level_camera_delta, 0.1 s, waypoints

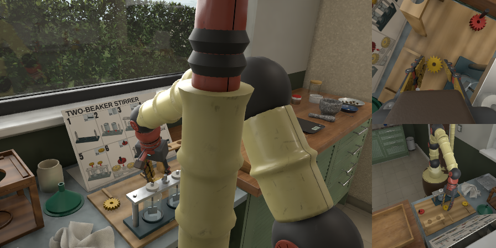R -74 537 820, 11 93 36, 95 1 -32, 52. Base. Camera 601, 1 38 93, 100 -4 0

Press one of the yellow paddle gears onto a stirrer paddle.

R506460491499500499488 B501500500
